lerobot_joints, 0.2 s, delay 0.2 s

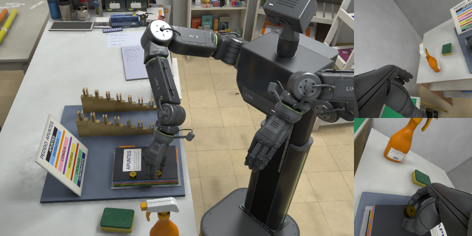R joints 113 28 -126 105 66 -47 76, 555 -68 61, -2 -1 -100, 97 25 -3, 26, tips 12 19 104, 20 59 105, 5 58 105, -8 34 52, -18 33 47. L joints -10 130 38 121 105 -64 55, 443 222 306, 0 0 -100, -100 0 0, 81, tips 13 10 103, 18 -89 104, 3 -90 105, -11 -90 102, -24 -88 86. Torso joints 803. Base. Camera 1038 564 990, -50 -56 -66, -75 66 1
{"right_j1.pos": 113.4, "right_j2.pos": 27.5, "right_j3.pos": -125.7, "right_j4.pos": 104.7, "right_j5.pos": 66.0, "right_j6.pos": -46.6, "right_j7.pos": 76.2, "right_grip.pos": 33, "right_thumb_x.pos": 12.2, "right_thumb_y.pos": 19.5, "right_thumb_z.pos": 103.9, "right_index_x.pos": 19.9, "right_index_y.pos": 58.8, "right_index_z.pos": 105.1, "right_middle_x.pos": 5.2, "right_middle_y.pos": 58.3, "right_middle_z.pos": 105.0, "right_ring_x.pos": -8.0, "right_ring_y.pos": 33.5, "right_ring_z.pos": 51.6, "right_little_x.pos": -17.9, "right_little_y.pos": 33.1, "right_little_z.pos": 46.5, "left_j1.pos": -10.4, "left_j2.pos": 129.6, "left_j3.pos": 38.3, "left_j4.pos": 120.9, "left_j5.pos": 105.4, "left_j6.pos": -63.8, "left_j7.pos": 55.0, "left_grip.pos": 100, "left_thumb_x.pos": 12.6, "left_thumb_y.pos": 10.3, "left_thumb_z.pos": 103.3, "left_index_x.pos": 17.8, "left_index_y.pos": -89.0, "left_index_z.pos": 104.3, "left_middle_x.pos": 3.4, "left_middle_y.pos": -89.5, "left_middle_z.pos": 105.2, "left_ring_x.pos": -10.6, "left_ring_y.pos": -90.1, "left_ring_z.pos": 102.1, "left_little_x.pos": -23.7, "left_little_y.pos": -87.9, "left_little_z.pos": 85.7, "t1.pos": 803.1, "forward.pos": 0.0, "left.pos": 0.0, "turn_left.pos": 0.0}

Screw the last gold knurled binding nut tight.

{"right_j1.pos": 99.3, "right_j2.pos": 36.3, "right_j3.pos": -109.2, "right_j4.pos": 91.6, "right_j5.pos": 107.5, "right_j6.pos": -40.7, "right_j7.pos": -16.9, "right_grip.pos": 33, "right_thumb_x.pos": 12.1, "right_thumb_y.pos": 19.7, "right_thumb_z.pos": 103.9, "right_index_x.pos": 19.9, "right_index_y.pos": 58.4, "right_index_z.pos": 105.1, "right_middle_x.pos": 5.2, "right_middle_y.pos": 58.4, "right_middle_z.pos": 105.1, "right_ring_x.pos": -8.2, "right_ring_y.pos": 33.6, "right_ring_z.pos": 54.2, "right_little_x.pos": -18.1, "right_little_y.pos": 33.4, "right_little_z.pos": 47.7, "left_j1.pos": -10.5, "left_j2.pos": 129.7, "left_j3.pos": 38.3, "left_j4.pos": 120.9, "left_j5.pos": 105.3, "left_j6.pos": -63.8, "left_j7.pos": 55.1, "left_grip.pos": 100, "left_thumb_x.pos": 12.6, "left_thumb_y.pos": 10.3, "left_thumb_z.pos": 103.3, "left_index_x.pos": 17.8, "left_index_y.pos": -89.0, "left_index_z.pos": 104.3, "left_middle_x.pos": 3.4, "left_middle_y.pos": -89.5, "left_middle_z.pos": 105.2, "left_ring_x.pos": -10.6, "left_ring_y.pos": -90.1, "left_ring_z.pos": 102.1, "left_little_x.pos": -23.7, "left_little_y.pos": -87.9, "left_little_z.pos": 85.7, "t1.pos": 803.5, "forward.pos": -0.1, "left.pos": 0.1, "turn_left.pos": 0.0}
